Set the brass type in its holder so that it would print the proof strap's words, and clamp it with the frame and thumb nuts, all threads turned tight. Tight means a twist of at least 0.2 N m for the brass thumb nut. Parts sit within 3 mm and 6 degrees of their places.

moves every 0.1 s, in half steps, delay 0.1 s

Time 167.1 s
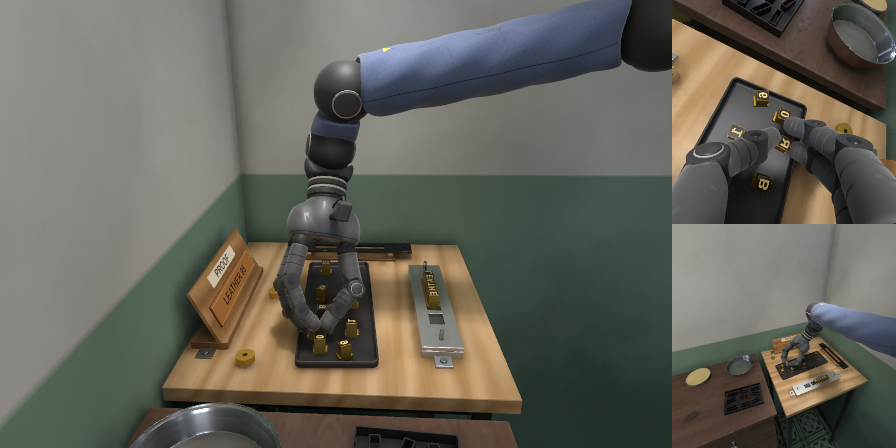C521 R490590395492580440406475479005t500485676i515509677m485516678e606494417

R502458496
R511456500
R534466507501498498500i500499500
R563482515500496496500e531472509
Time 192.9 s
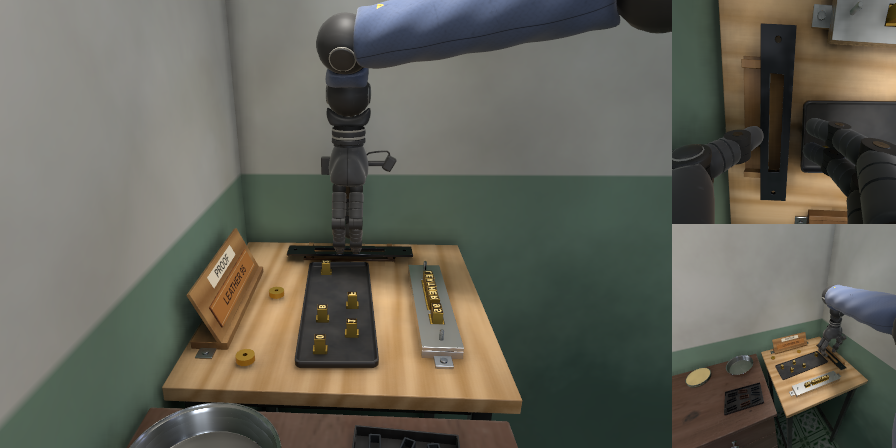C521 R502585460500600500493500400047t500465677i515534678m485534678e601482411

R503512508501498498500
R504522502
R501528498
R502526496t500501500m500499500
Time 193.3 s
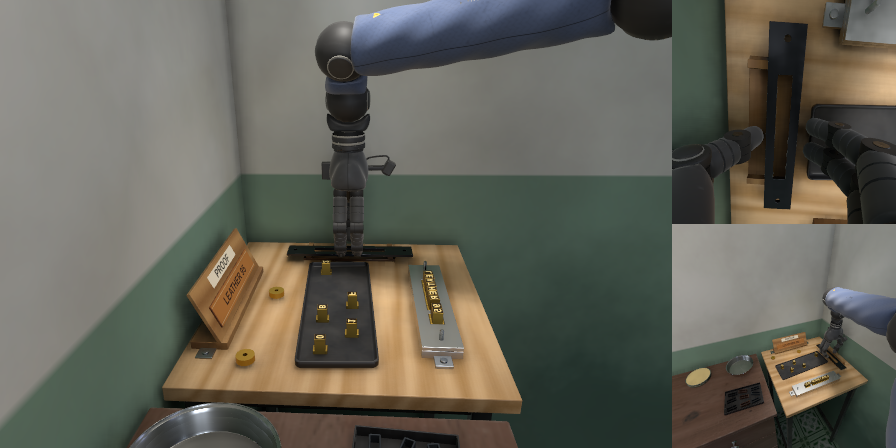C521 R503590462501600500495500400047t500465677i515534678m485534678e600485411

R502516496t500504499i500498500m500497499
Rt500509498i500495500m500494499
R502506496t500512497i500493499m500492499
Rt500499501i500501501m500501501
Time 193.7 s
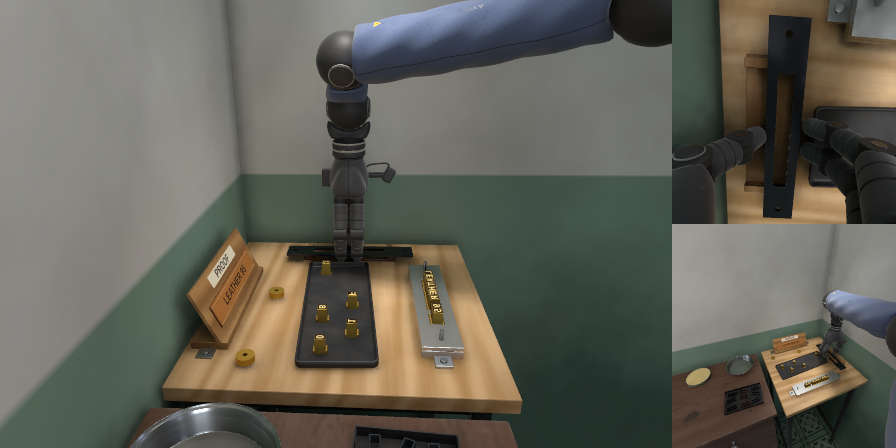C521 R503592462500600500495500400036t500470676i515529677m485529677e599487411

Rt500496501i500504501m500503501
Rt500501500i500501501m500500501
Rt500509498i500495500m500494499
Rt500516495i500491498m500490497
Rt500516495i500489498m500488497
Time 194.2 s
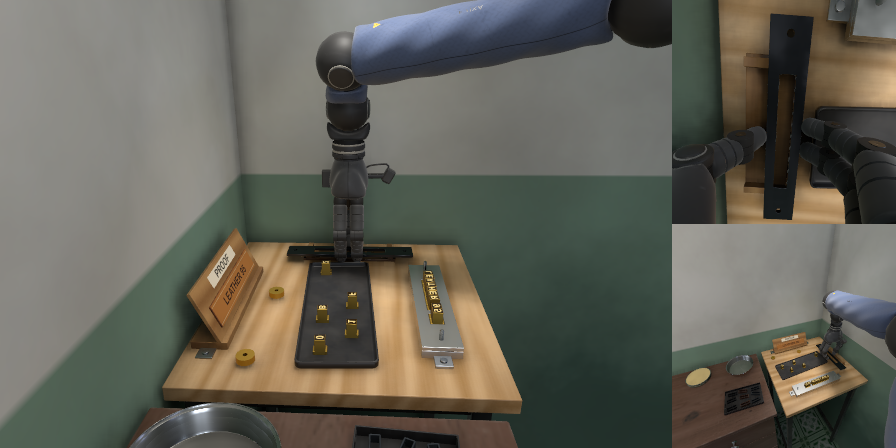C521 R503592462500600500495500400037t500469676i515528677m485529678e599487411

Rt500516495i500488497m500488497
R502498495
R502496495i500489497
R502484496
R502470496
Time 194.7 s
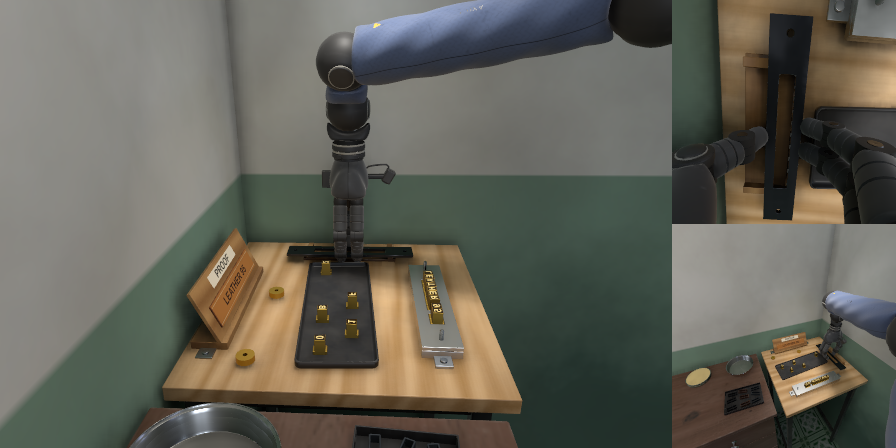C521 R503592462501600500495500400035t500470676i515528677m485528678e600486411

R502452496
R502444495500504500500
R509458484500518500500
R518480471500536500500e523494512
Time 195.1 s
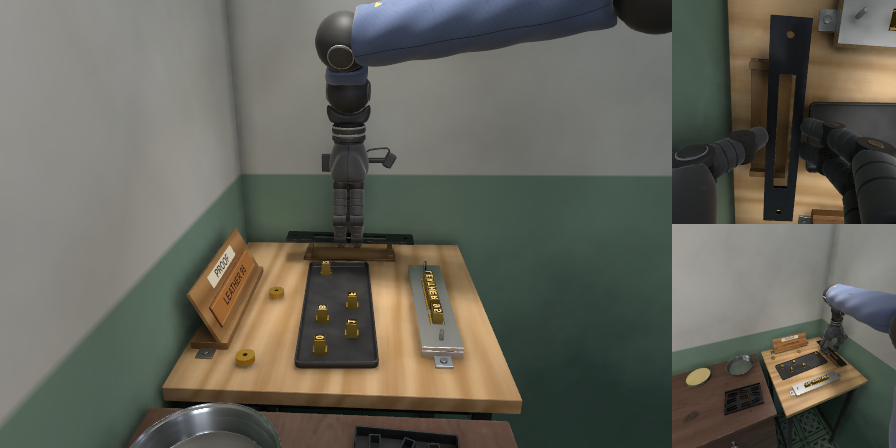C521 R504583461500600500489500401035t500471676i515528677m485528678e602482411

R532492453500552500500e549498528
R543492434500564500500e569500537
R552494418500570500500e578506541
R557494412498570499500e577510539
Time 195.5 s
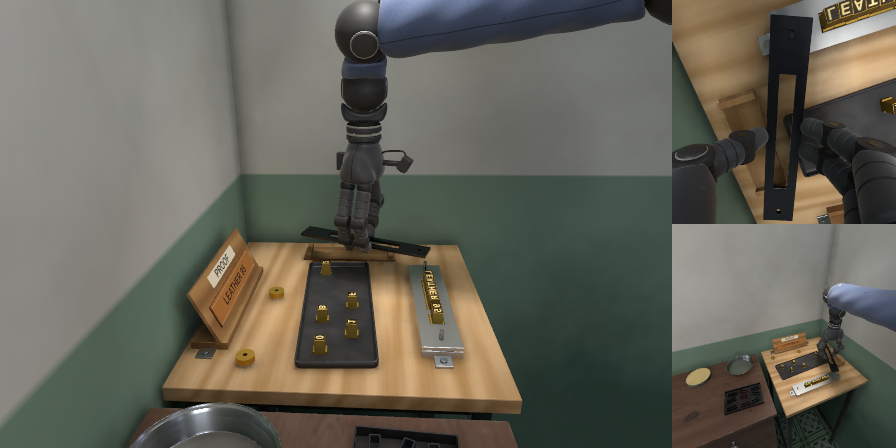C521 R510582451500600501453501412035t500471676i515528677m485528678e612480417

R559496408497570501500e570514536
R556496409497572501500e563516530
R555494411498570499500e555516525
R554494413496568498500e545488512
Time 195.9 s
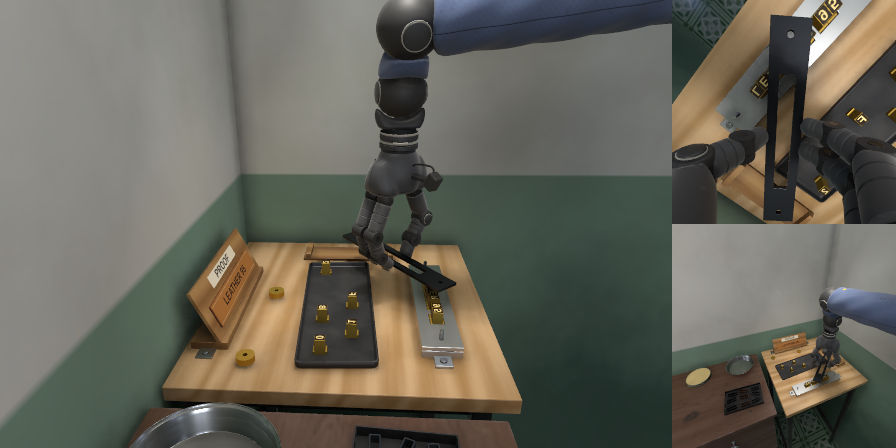C521 R523582432499600501415500447035t500471676i515528677m485528678e629481425

R549496419496568498500e538460499
R543496427498568499500e528446491
R533502447498554499500e516454488
R521508468496538498500e507470490
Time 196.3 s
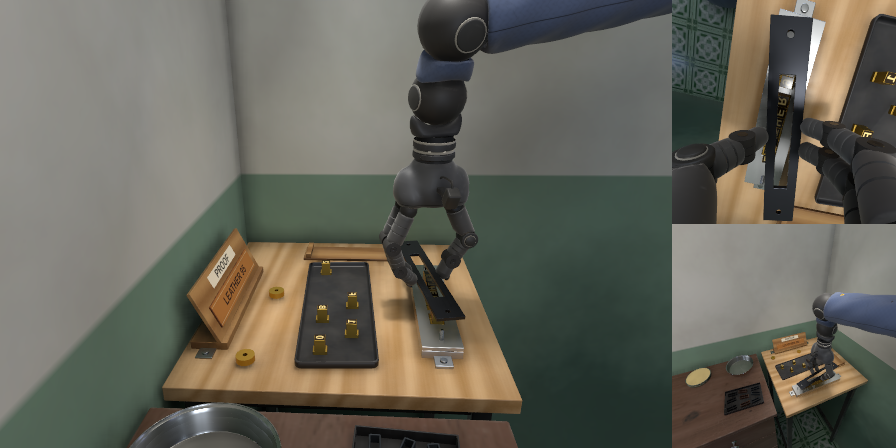C521 R534583416500600502400500497035t500471676i515528677m485528678e639471425

R509510484496520498500e500490496
R502508495e497502501
R501504498e497508503
R501498498500500500500e499504502
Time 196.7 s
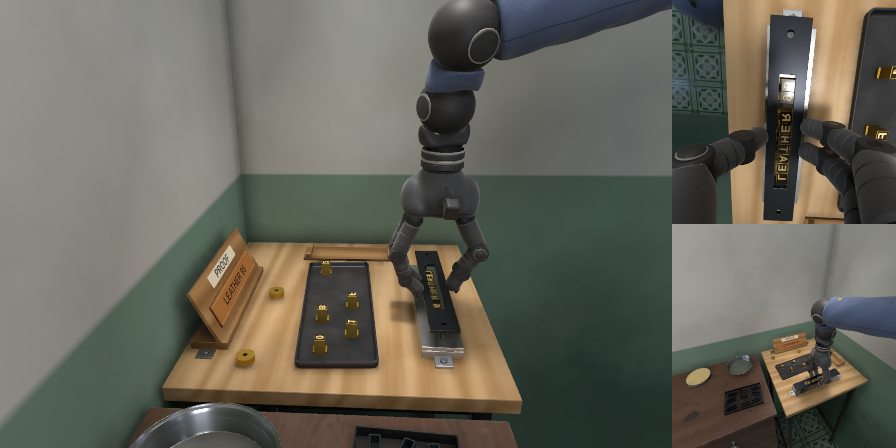C521 R535585414500600500400500506035t500471676i515528677m485528678e639470424

hold
hold
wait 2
R499496497
hold
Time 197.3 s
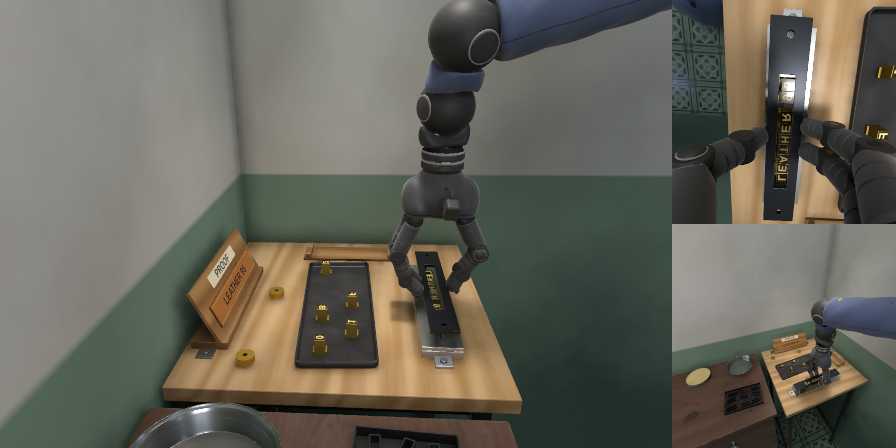C521 R535585414500600500400500506035t500471676i515528677m485528678e639469424

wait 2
R499496497
R498498499499500502500
hold
R500500500499500502500
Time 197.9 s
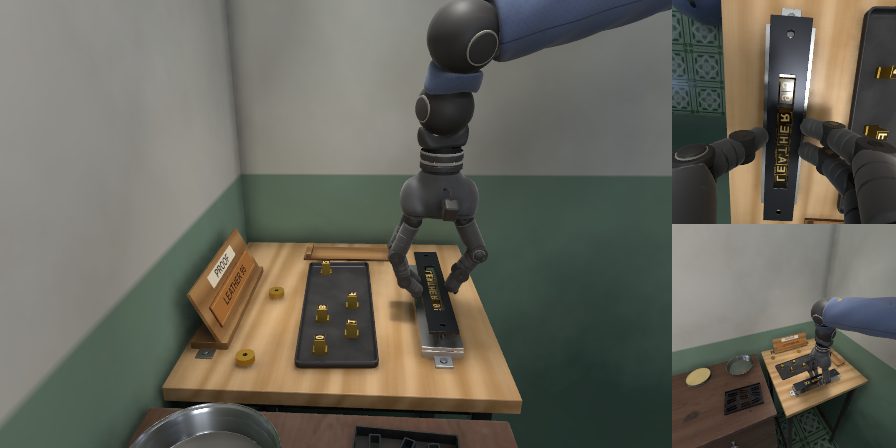C521 R534586415500600500400500506035t500471676i515528677m485528678e639470424

R501500498499500502500
R501504498
R501504498
R501506498
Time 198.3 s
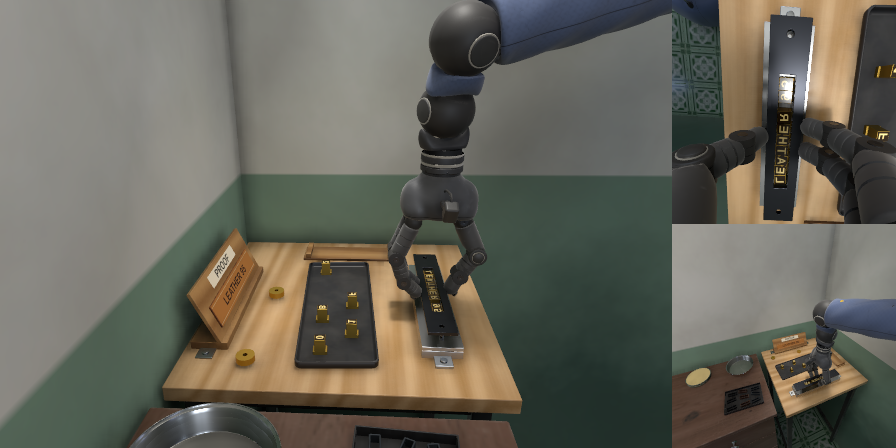C521 R534587415499600499400499506035t500471676i515528677m485528678e640471425

R502506496
R502506496
R501504498
hold
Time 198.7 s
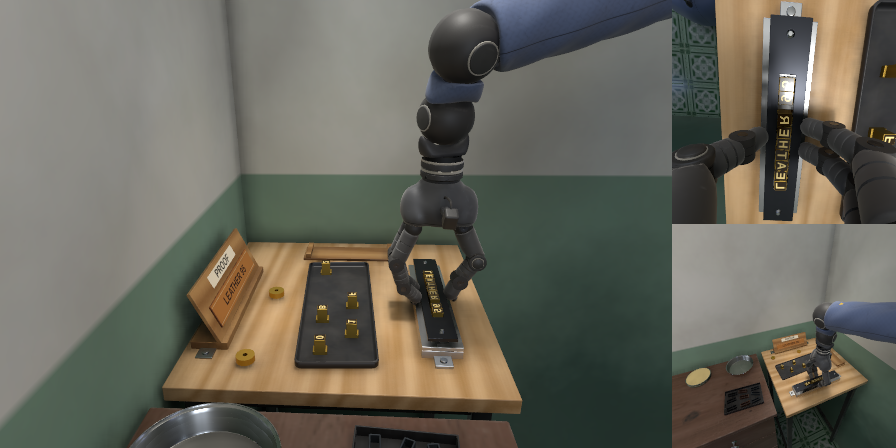C521 R534589415499600499400499506035t500471676i515528677m485527678e640472425

R502494496
hold
hold
hold
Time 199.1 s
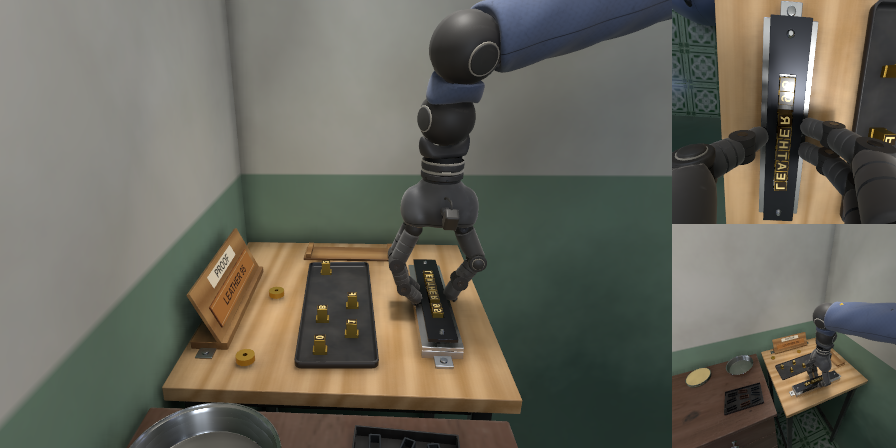C521 R534589415499600499400499506035t500471676i515528677m485528678e640472425

hold
hold
R499498497t500508498i500494498m500494498
Rt500499500i500499500m500499500
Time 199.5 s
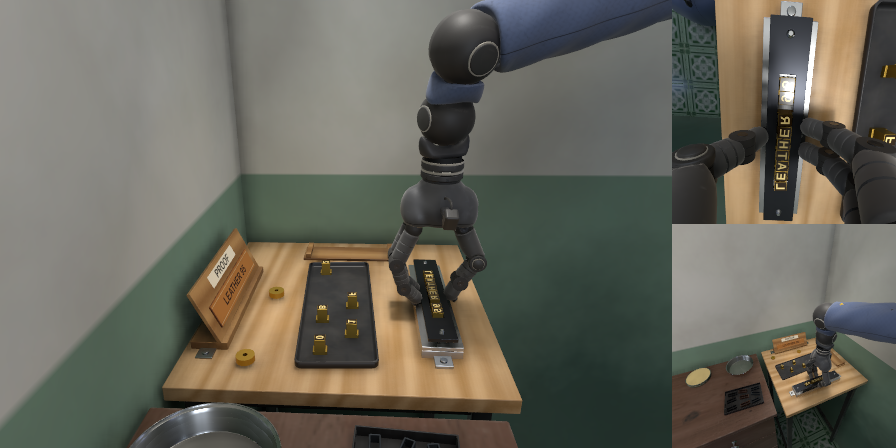C521 R534589415499600499400499506035t500470676i515528677m485527677e640472425

Rt500499500i500502500m500502500
R501496498t500498499i500503500m500504500
hold
Rt500498500i500502500m500503500
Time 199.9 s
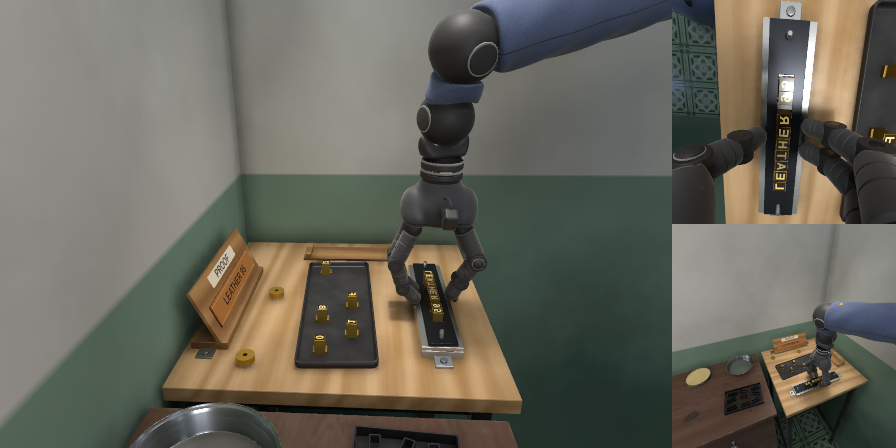C521 R534589415499600499400499506039t500468676i515530677m485530677e640472425

R502488496t500503501i500497501m500496501
R502470496t500503501m500496501
R489460500500488500500t500504500i500496500m500496500
R468468503500464500500t500504500i500496500m500496500
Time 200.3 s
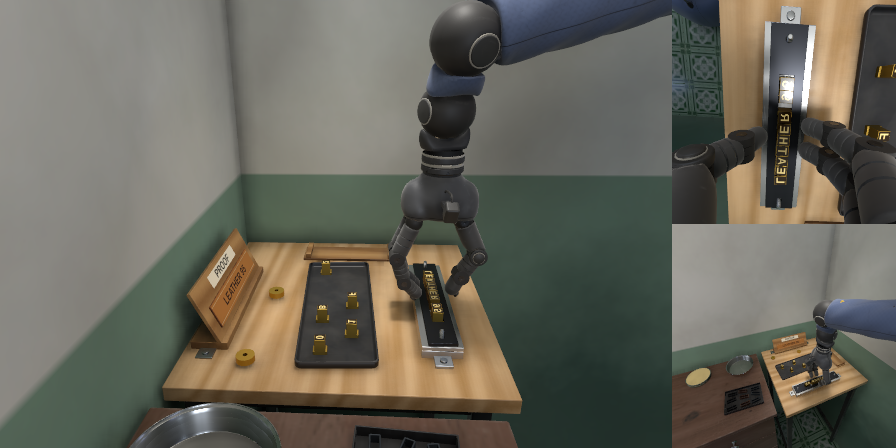C521 R534585415499600499400499503035t500470676i515527678m485527678e640470425

R439482510502440501500t500504499i500497499m500496499e440480473
R407492517502424501500t500502500i500498500m500498500e404482459
R385494521503416499500t500504499i500497499m500497499e383488448
R374496522504414502500t500500501i500500501m500500501e372496438
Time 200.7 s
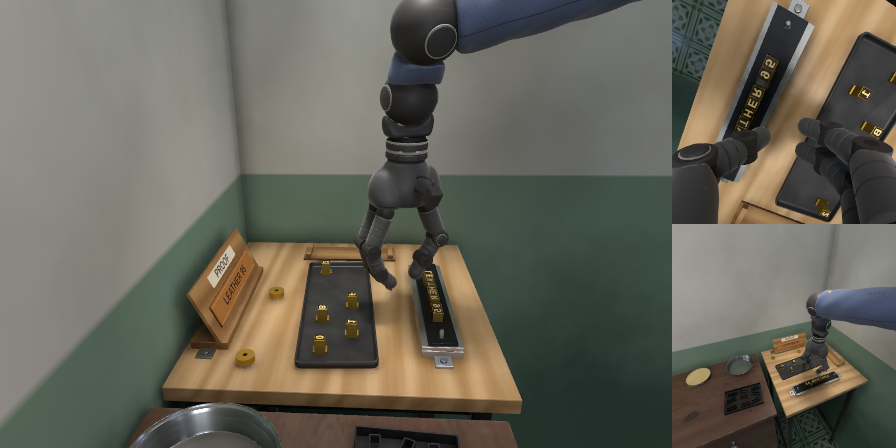C521 R515583419500600498412499453028t500474676i515524678m485524678e622466416

R374496522504414502500t500502500i500498500m500498500e370500429
R378498522504416502500t500499501i500501501m500501501e369508421
R380498523504420502500m500501500e369518415
R387496522504418502500i500501500e374526410
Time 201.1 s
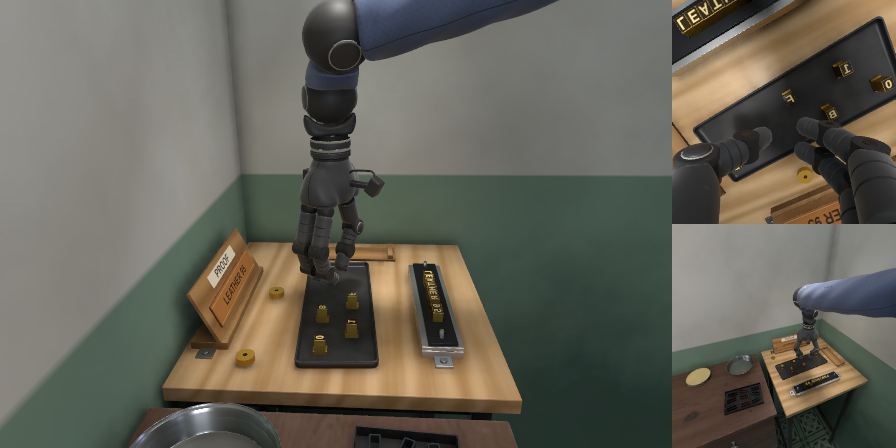C521 R489583424500600499456499410027t500474677i515524678m485524678e594466399

R394498521504412502500e380534407
R424504514504428502500e412542432
R457512507503456503500e450546471
R488518503501480503500e477542496
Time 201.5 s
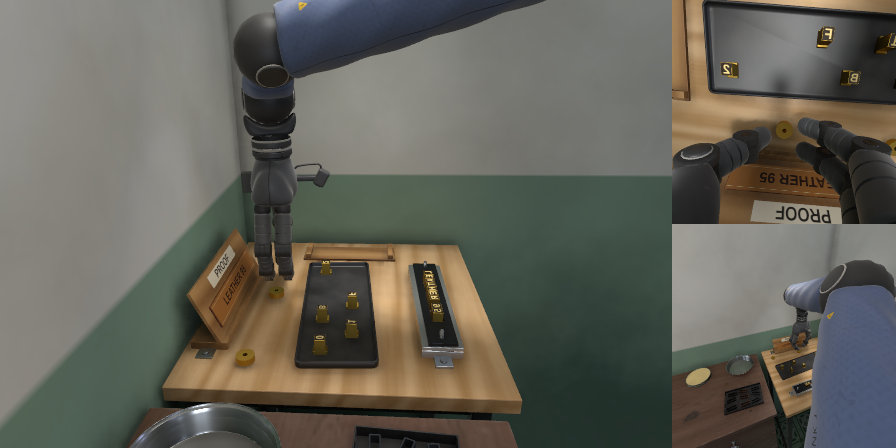C521 R472583427501600500502500400028t500474677i515524678m485525678e577471386

R497516501e488536503
R502512496e489530504
hold
hold
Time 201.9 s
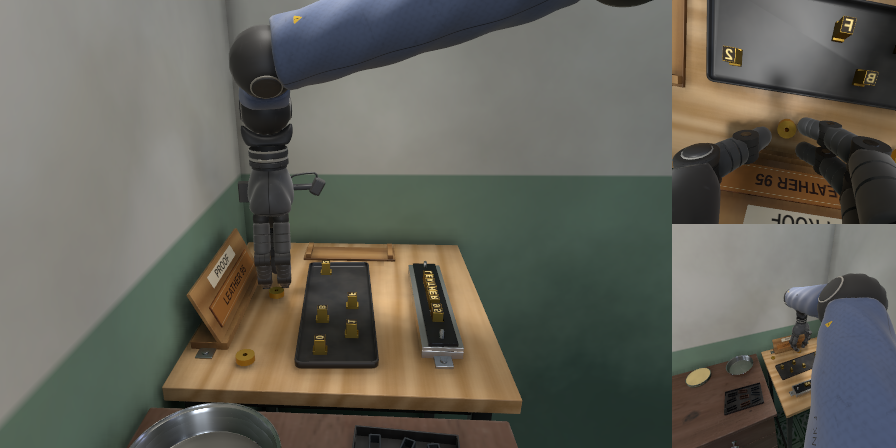C521 R471587427500600500508500400028t500474677i515525678m485525678e576476386

hold
hold
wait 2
R503496497
hold
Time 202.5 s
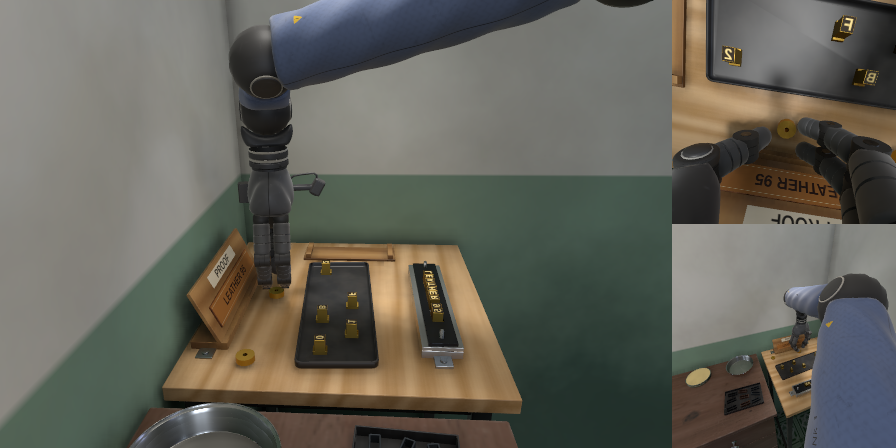C521 R471587428500600500507500400028t500474677i515525678m485525678e576476387

hold
R501498498
hold
R502500496
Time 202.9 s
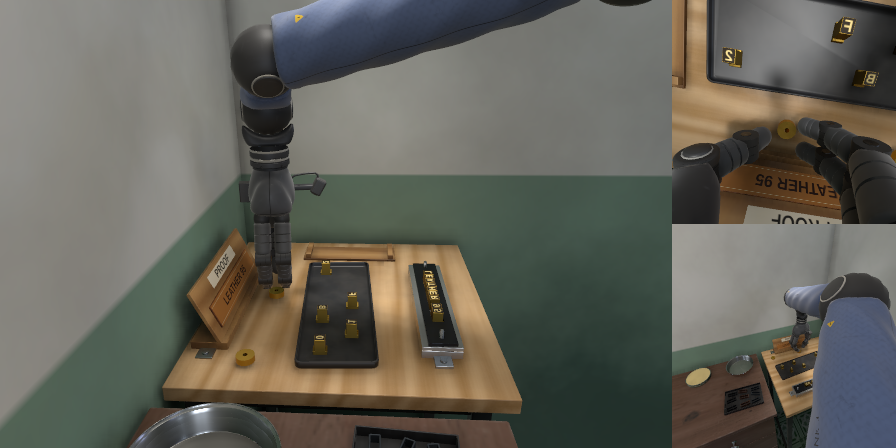C521 R472587428500600500507500400028t500474677i515525678m485525678e576476387

R502504495
R502512495e487530501
R502520496503500499500e487544505
R501526498e486550507
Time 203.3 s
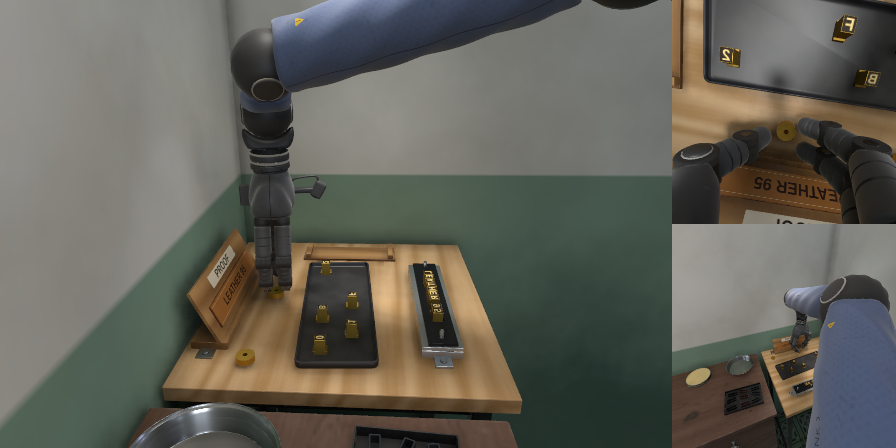C521 R472588427500600500507500400028t500474677i515525678m485525678e576477387

R501522498e488540503
R502514496t500506500i500495500m500495500e488534501
Re490524498
Rt500506500i500495500m500495500
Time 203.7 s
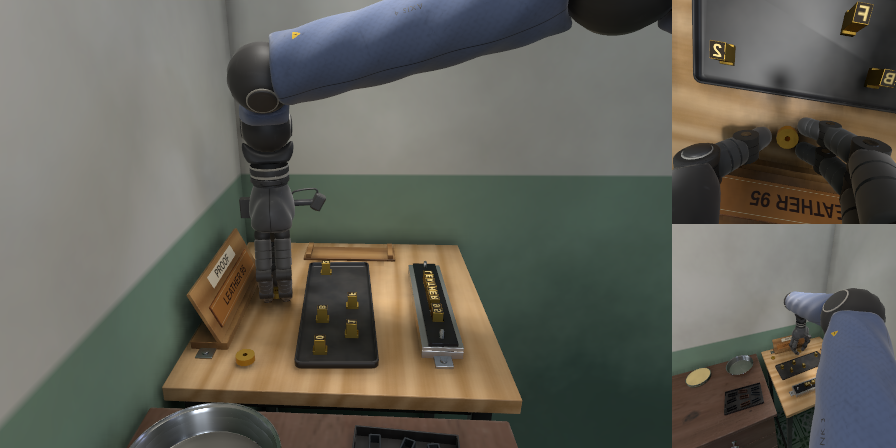C521 R472594427500600501507501400026t500475677i515524678m485524678e576483390

Rt500506500i500495500m500495500
R501500498t500501500i500495500m500499500
Ri500495500
Ri500495500
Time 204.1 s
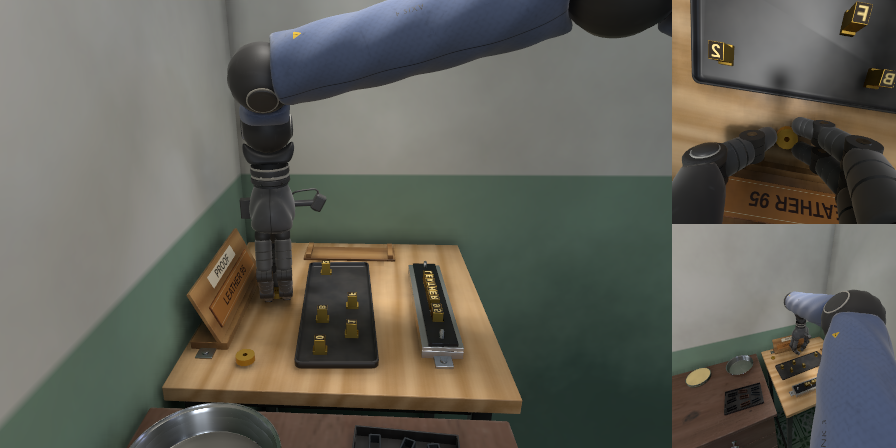C521 R472593427500600501507501400016t500480677i515517678m485520679e576484390

Rt500501500i500499500
Rt500505499i500499499m500497499
Rt500508497i500497498m500494498
R502496496t500509497i500494498m500493498
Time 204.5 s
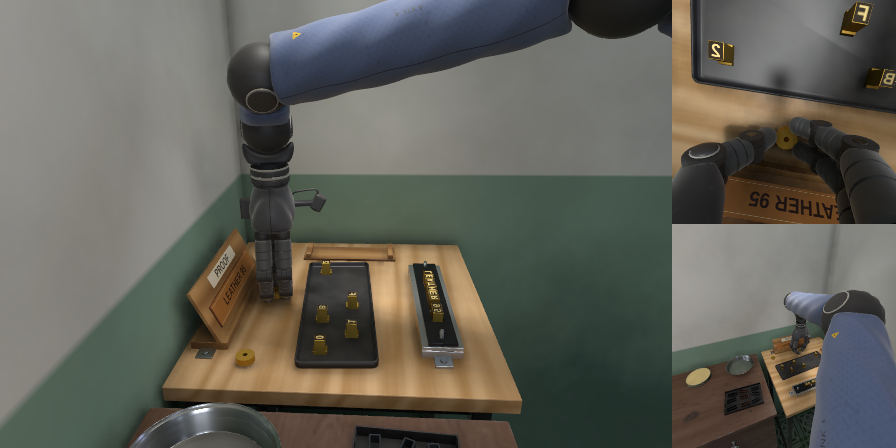C521 R472593427500600501507501400015t500480677i515515678m485520678e576484390

R502482496
R502466496
R502448496i500495498m500493498
R504446495500496500500
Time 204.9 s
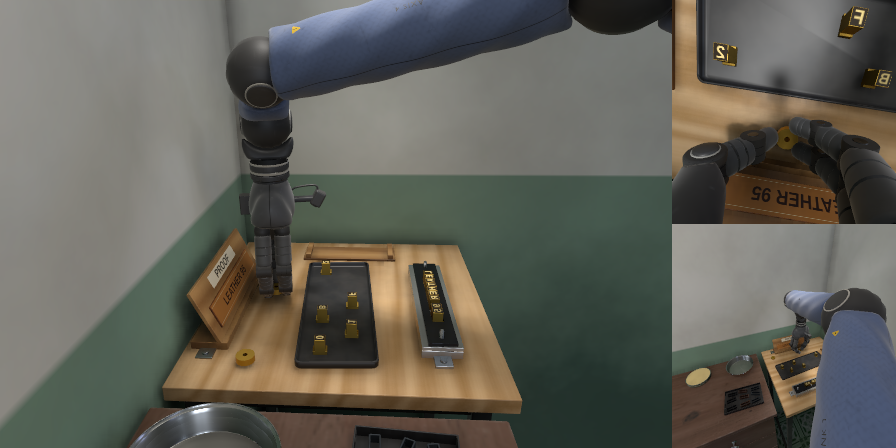C521 R472591428500600501507501400013t500482677i515515678m485520678e576482389

R513458499498480499500
R530476502498458499500
R558488508500426500500
R586492514500400500500e573434537
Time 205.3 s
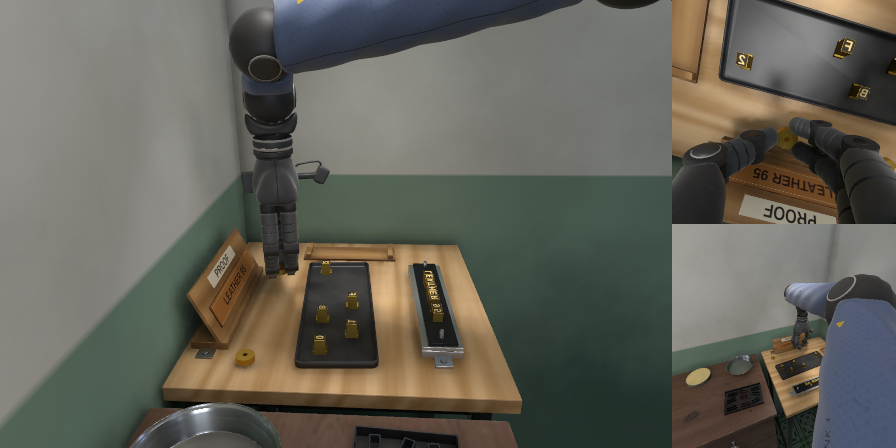C521 R475583428500600500523500403013t500482677i515515678m485520678e579475390

R608494518500390500500e588426539
R617496517500392500500e591430536
R613496516498398499500e585442529
R607496515498404499500e582462532
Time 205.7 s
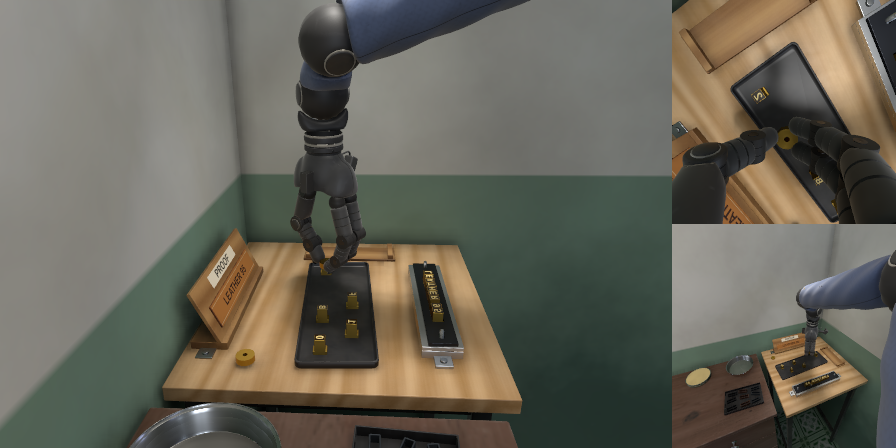C521 R499582432500600501589501454013t500482677i515515678m485520678e604455400

R603496515498408499500e583480539
R602498517498410499500e583490544
R596496517500410500500e580496540
R588496513500410500500e574502535
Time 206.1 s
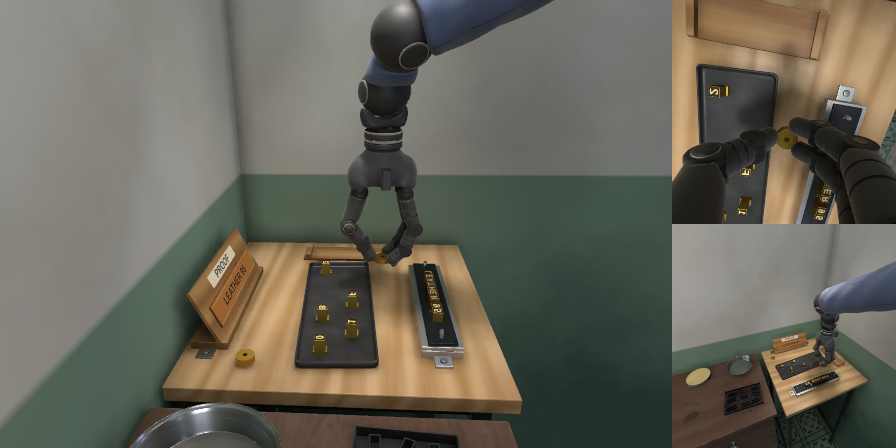C521 R518582436499600500599500512013t500482677i515515678m485520678e619450406

R579496509501412498500e565506531
R562496508501422498500e552514530
R543498506499436497500e539526531
R523502502499460497500e522532525
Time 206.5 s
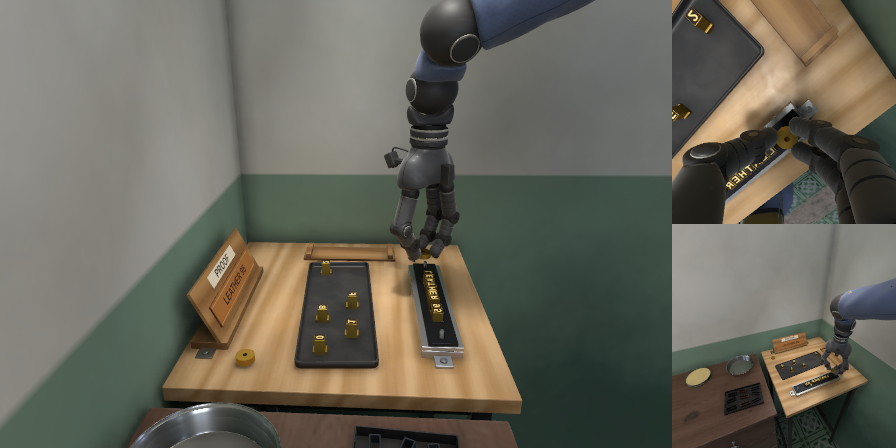C521 R536582439499600500568500573013t500482677i515515678m485520678e637451415

R507500499e508528517
hold
hold
hold
